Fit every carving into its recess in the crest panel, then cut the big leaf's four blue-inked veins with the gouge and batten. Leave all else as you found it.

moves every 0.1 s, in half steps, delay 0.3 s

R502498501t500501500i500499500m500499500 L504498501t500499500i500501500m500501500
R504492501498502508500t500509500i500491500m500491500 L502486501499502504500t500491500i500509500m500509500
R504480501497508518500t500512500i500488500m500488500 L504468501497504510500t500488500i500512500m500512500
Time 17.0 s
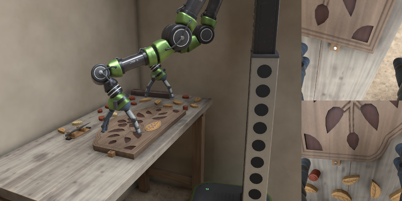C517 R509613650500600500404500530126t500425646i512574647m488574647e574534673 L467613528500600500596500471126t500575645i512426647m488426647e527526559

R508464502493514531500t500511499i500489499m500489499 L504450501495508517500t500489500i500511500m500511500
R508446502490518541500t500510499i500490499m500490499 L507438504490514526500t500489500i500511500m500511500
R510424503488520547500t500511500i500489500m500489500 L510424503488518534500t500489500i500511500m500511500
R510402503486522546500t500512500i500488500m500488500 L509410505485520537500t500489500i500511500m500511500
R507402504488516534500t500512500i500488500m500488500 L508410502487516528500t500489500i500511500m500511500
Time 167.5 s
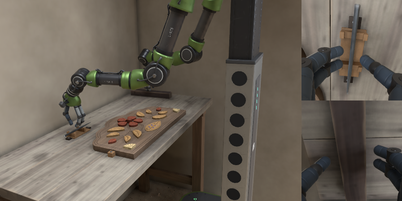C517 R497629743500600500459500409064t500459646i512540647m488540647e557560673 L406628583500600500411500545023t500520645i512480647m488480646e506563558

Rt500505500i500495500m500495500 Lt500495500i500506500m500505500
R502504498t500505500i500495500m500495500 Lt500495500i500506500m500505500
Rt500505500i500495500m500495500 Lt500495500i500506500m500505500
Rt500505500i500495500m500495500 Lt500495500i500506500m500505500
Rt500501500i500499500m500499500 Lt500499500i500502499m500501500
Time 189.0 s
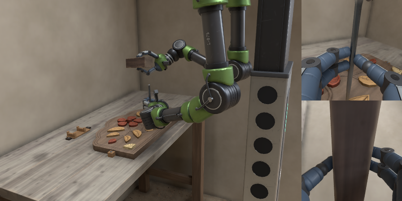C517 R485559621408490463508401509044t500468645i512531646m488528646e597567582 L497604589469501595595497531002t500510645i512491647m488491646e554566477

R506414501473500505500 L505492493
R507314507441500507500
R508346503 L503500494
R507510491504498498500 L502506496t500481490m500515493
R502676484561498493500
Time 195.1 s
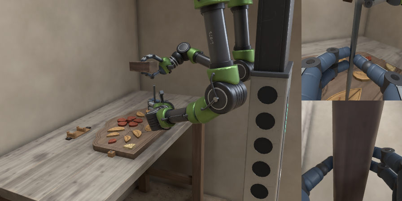C517 R491559617407490463508401507044t500468645i512532646m488528646e602566577 L503604586469501595595497531002t500510645i512491647m488490646e557565473

R505546493518500498500 L506494499
R507360505455500507500 L508492499
R509314509441500507500 L506494501
R511388505465498506500 L504502500
R509560495522498499500 L502504500
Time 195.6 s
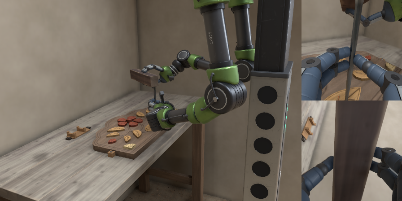C517 R491576616407499462506401488044t500468645i512532646m488528646e606566574 L503604586469501595595497531002t500510645i512491647m488490646e557565473

R503708488571498492500
R504668486559498493500 L504498498
R506488497498500500500 L508494499i500517492
R509328507445500508500 L508490501
R511320509443500508500 L506496503
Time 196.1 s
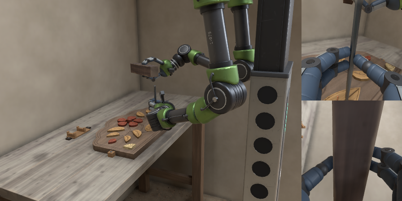C517 R492579616407500462506401485045t500469645i512533646m488528646e606566574 L504604586469501595595497531002t500510645i512491647m488490646e557565472

R512420503475498503500 L504504500
R507592493533498496500
R504718486577500493500
R503638488549498495500 L502492498
R506446499484500502500 L502480498
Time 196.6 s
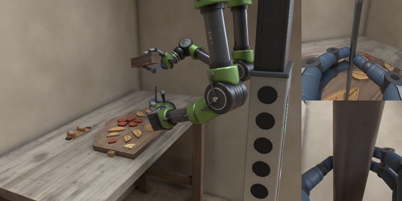C517 R493562617407491463508400504044t500469645i512532646m488528646e603566575 L505604587469501595595497531002t500510645i512491647m488490646e557564472

R507316507441498507500t500532489i500468489 L491468487
R505330509447500508500 L474462465502500502500
R506404503 L456462441504500502500
R504462498 L444460425504500504500
L449464432504500504500
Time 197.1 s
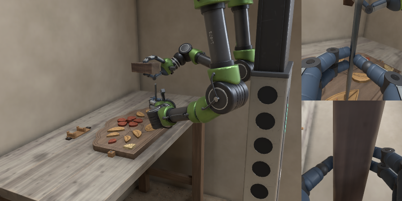C517 R493560617407490464508401506044t500468645i512532646m488528646e602566576 L503600585470501595595497530002t500510645i512491647m488490646e559564471

L467476452
hold
L495494491
hold
hold
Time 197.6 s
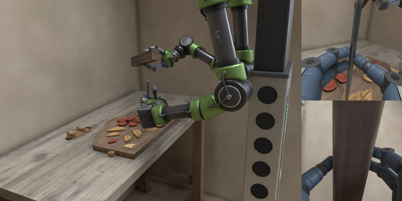C517 R494556617408488464509401511044t500468645i512532646m488528646e601566576 L495595574470499595595499530002t500510645i512491647m488490646e565564476

L502498498
hold
R499496494 L509510507
R492496485 L521536527
R485496474502500500500 L526554535
R480496467 L521552529
R478496465504502500500 L512538515
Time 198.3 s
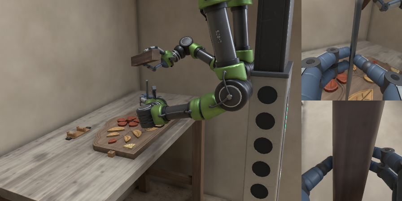C517 R493556617408488464509401511044t500468645i512532646m488528646e602566576 L495595575470498595595499530002t500510645i512491647m488490646e564564476

R478496465 L506526505
R482552466522502499500 L504518500
R485666470561502493500 L502510498
R495728475580500491500 L500502500
R501588488533500496500 L497492508
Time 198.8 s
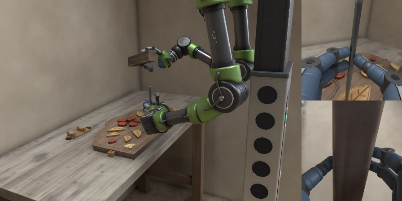C517 R489555612407488464509401509044t500468645i512532646m488528646e604566576 L498603579470498595595499530002t500510645i512491647m488490646e560565476

R506390505463500504500 L492486515
R497314526439498507500 L485486528
R485352545 L480494536
R483430542 L485504528
R487480529496498502500 L492510517
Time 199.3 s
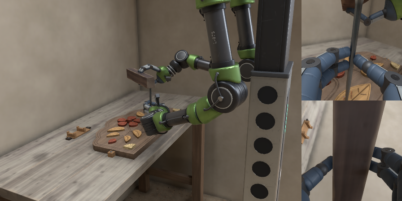C517 R487574608407498464507401488045t500468645i512532646m488527646e609565575 L498604580470498595595499530002t500510645i512491647m488490646e559565476

R493588507532500498500 L500510504
R497712490575502492500
R504688484565500491500 L506498501
R507508495504500498500 L507490509
R511336513447500506500 L512484519
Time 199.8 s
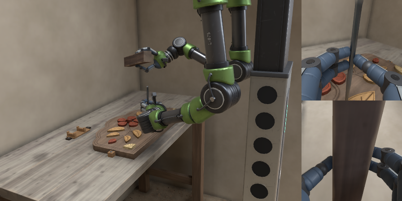C517 R484562615407492464508400500045t500468645i512532646m488527646e602567579 L495604585470498595595499530002t500510645i512491647m488490646e555566478

R520320536443500508500t500534488i500471490m500479493 L515488532
R527384545463498506500 L518498534
R524452537 L515508524
R514518518508498501500 L511510511
R504636498549500495500 L506508503
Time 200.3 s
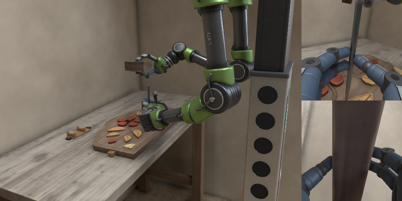C517 R485561616407492465508400502045t500468645i512531645m488527646e601567580 L496603587470499595595499530002t500510645i512491647m488490646e554566478

R502732486582500491500 L502502498
R503626488545500495500 L502490498
R506424501475500503500 L502478498
R507316509441500505500 L496466479
R505338507449498506500 L490460449
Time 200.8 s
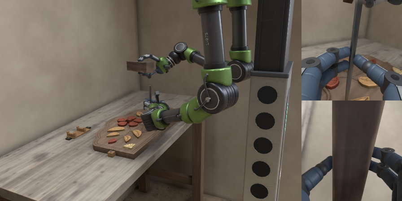C517 R487572620407497463508401490045t500468645i512531645m488527646e601567579 L498604591470498595595499530002t500510645i512491647m488490646e553566478

L485458418
L485456402500500498500
L487462416
L494476447
hold
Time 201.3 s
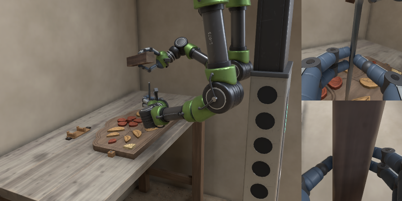C517 R487556621407489464509401508045t500468645i512532645m488527646e598567581 L496598583470499595595499530002t500510645i512491647m488490646e561564476

hold
hold
hold
R521514529518510498500 L498502504498502522500
R541532561535518494500 L495506509495504544500
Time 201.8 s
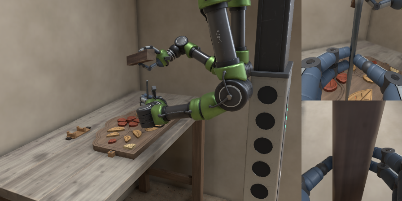C517 R487556621407488464509401509045t500468645i512532645m488527646e597567581 L495594574470499595595498530002t500510645i512491647m488490646e565564476

R560552595554524488500 L492510517493508566500
R570562613563526481500 L492514521489510575500
R573568621567524475500 L491518523489514581500
R577570623568520469500 L494522521489518583500
R576570625568514465500 L496524520489520583500
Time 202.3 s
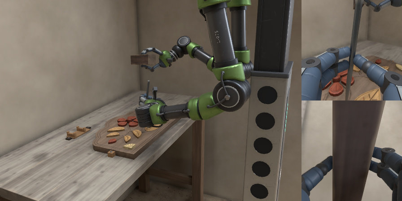C517 R492560628405496469507400494045t500468645i512532645m488527646e598567579 L494595575472495596595516528002t500510645i512491647m488490646e563564477

R576570625567510461500 L498524518489524583500
R576570625563506455500 L500522518491526583500
R576570625562502451500 L502520516491528581500
R576570627558496446500 L501518512491530581500
R576570627555492444500 L501516510489532579500
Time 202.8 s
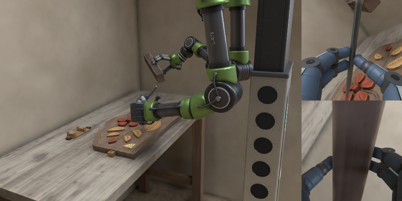C517 R507576656405528487482417447045t500468645i512532645m488527646e595567580 L493600580490491599570570514002t500510645i512491647m488490646e556566481

R574566627549488439500 L499516508489534579500
R574564629546486435500 L497514506489536577500
R572560627542482432500 L494514501489538577500
R570558627538478430500 L492514499489538577500
R568556624530476427500 L489514495487540577500
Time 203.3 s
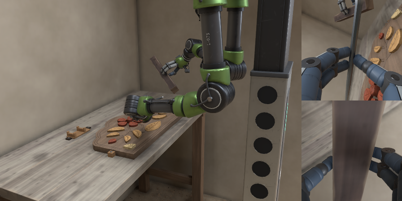C517 R521590679420559500463449422045t500468645i512532645m488527646e591568588 L493604583513497599528596499002t500510645i512491647m488490646e552567483

R567556622524474426500 L487512492487540575500
R563560620515472425500 L481510490485542575500
R560564613506472426500 L477510487483542575500
R549560598499474434500 L472508485482542572500
R540548577494478445500 L468506482482542572500t500482491i500518491
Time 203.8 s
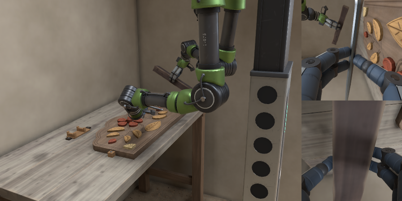C517 R536605707459591508462491408045t500468645i512532645m488528646e583565608 L492608583537521591469595491002t500510645i512491647m488490646e547567486

R525528547494484463500 L462504480480542572500
L459504475476542572500
L451504472474542570500
L445506470470544569500
R502494498t500534487i500471492 L439508469466544567500
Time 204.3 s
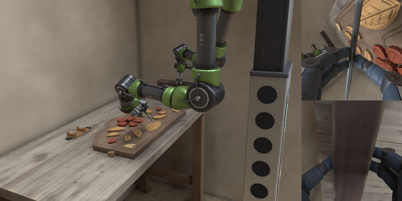C517 R546617724496600502476501403045t500468645i512532645m488528646e576559625 L486610580543552573425566497002t500510645i512491647m488490646e544568487

L433510470463544564500
L427514470459544560500
L423518469455544557500
L419524467450544555500
L417524468448544550500
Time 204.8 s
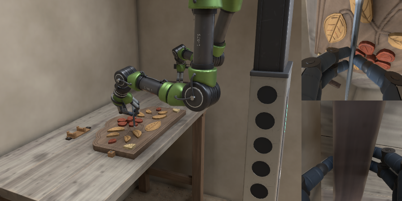C517 R546617724498600502477502403045t500468645i512532646m488528646e576559625 L474613574530583546405527513002t500510645i512491647m488490646e540568491

L425522471451540543500
L436516477458532533500
L460510483471522521500
hold
L493500495493504505500
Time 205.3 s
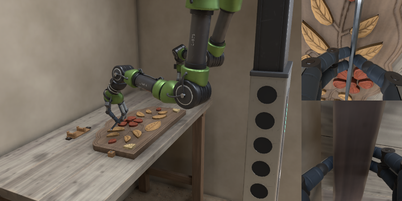C517 R546617724497600502477502403045t500468645i512532646m488528646e576559625 L457618567506599509407502538002t500510645i512491647m488490646e533567497

hold
hold
hold
B503500500
B511501500
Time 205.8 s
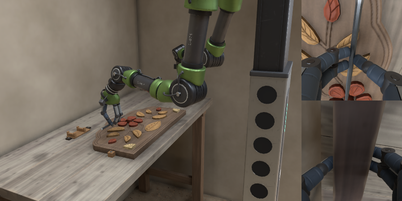C517 R546617724497600502477502403045t500468645i512532646m488528646e576559625 L453619566499600499410500544002t500510645i512491647m488490646e532567498

B522502500
B533504499
B542506499
B548507499
B552507500
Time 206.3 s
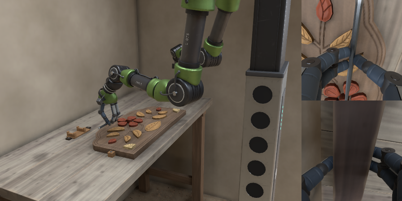C517 R542616726497600503477502403045t500468645i512532646m488528646e572559627 L448619568499600499410499544002t500510645i512491647m488490646e527567500

L502498496 B553507499
R504494496 B551507499
B546506499
B539505500
B531504500
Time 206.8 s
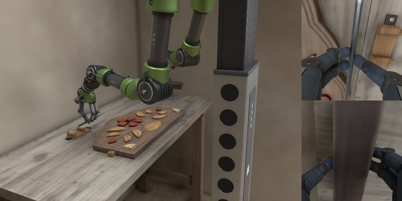C517 R513617737498600502477502403045t500468645i512532646m488528646e543559637 L419619579500600499410500544002t500510645i512491647m488490646e498567511

B520503500
B509501500
hold
hold
hold
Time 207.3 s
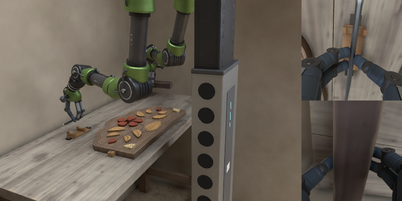C517 R500617742498600502477502403045t500468645i512532646m488528646e530559642 L406620584500600499410500544002t500510645i512491647m488490646e485567515

hold
hold
hold
hold
hold
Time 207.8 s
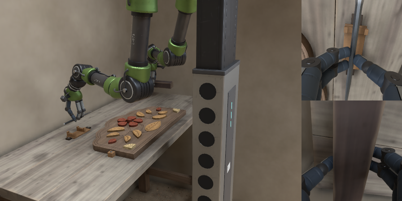C517 R500617742497600502477502403045t500468645i512532646m488528646e530559643 L407619584499600499410500544002t500510645i512491647m488490646e485567516

hold
hold
hold
hold
R496536500 L496536498
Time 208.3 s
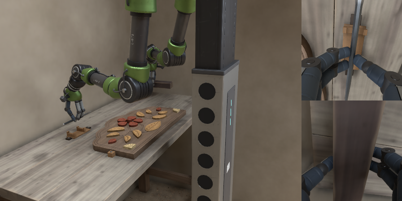C517 R501617741497600502477502403045t500468645i512532646m488528646e530559642 L407619583499600499410500544002t500510645i512491647m488490646e485567516

R492572499 L494568497
R494592499 L496582498
R494582499 L496568498
R498558498 L500546498
R498536496 L500528496
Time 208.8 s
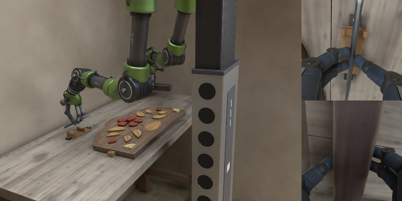C517 R500626742498600502477501403045t500468645i512532646m488528646e529558644 L406627584500600499410500544002t500510645i512491647m488490646e484567516

hold
R500504496
hold
hold
hold
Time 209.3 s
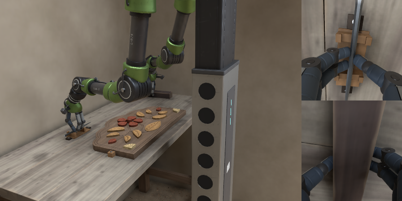C517 R499635742498600502477502403045t500468645i512532646m488528646e528557646 L406633584499600499410500544002t500510645i512491647m488490646e484567517

R500502498t500518495i500485497m500489497 L500502498t500491496i500509496m500508497
Rt500501500i500499500m500499500 Lt500501500i500501500m500501500
Rt500499500i500501500m500501500 Lt500501500i500499500m500499500
R500498496t500498500i500503500m500503500 L500498498t500502500i500497500m500497500
R500480496500500500500t500498500i500504500m500504500 L500488498t500503500i500496500m500496500
R502458496t500493500i500508500m500510500 L500472498t500508500i500491500m500492500
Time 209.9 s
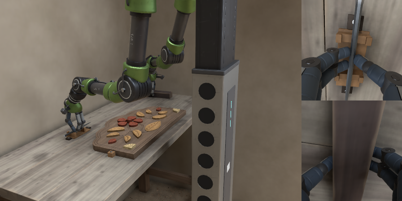C517 R499635742497600502477502403047t500466645i512533646m488528646e528557646 L406634584499600499410500544005t500512645i512490647m488490646e484567517

R502424498t500487500i500510500m500514500 L502440498t500509500i500491500m500492500
R502398498t500490500 L502410498t500506500
R502380496t500495500m500507500 L502384498
R500380496 L502378498
R500410496t500501500 L502406498
